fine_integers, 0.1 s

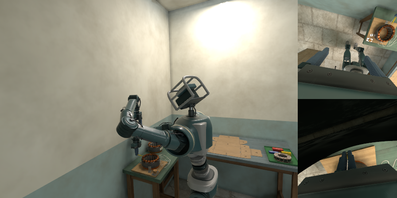R 615 -169 90, 1 0 -100, -5 -100 0, 5. L 351 201 466, 0 0 -100, 0 -100 0, 110. Base. Camera -259 1061 791, 50 -86 -11, -87 -49 -5
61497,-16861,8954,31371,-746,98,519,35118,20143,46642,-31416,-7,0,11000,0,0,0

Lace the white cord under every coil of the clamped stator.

60746,-18529,8956,31340,-2364,111,0,35120,20115,46646,-31414,-9,4,11000,7,-2,1
